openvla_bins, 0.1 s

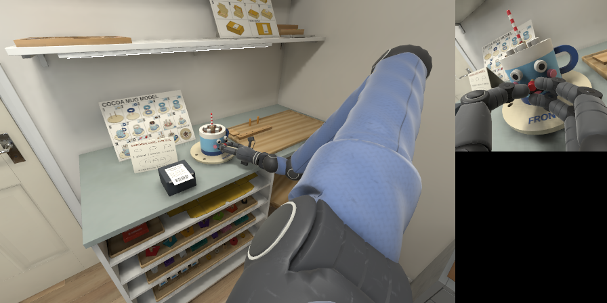R -19 -26 961, -77 -29 57, 60 1 80, 2, tips 0 -14 159, 15 15 160, -15 7 159. Base. Head -60 32. Camera 561, 0 -85 -53

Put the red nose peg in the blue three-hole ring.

127 127 129 128 128 128 0 128 128 128 128 128 128 128 128 128 128 128 128 128 128
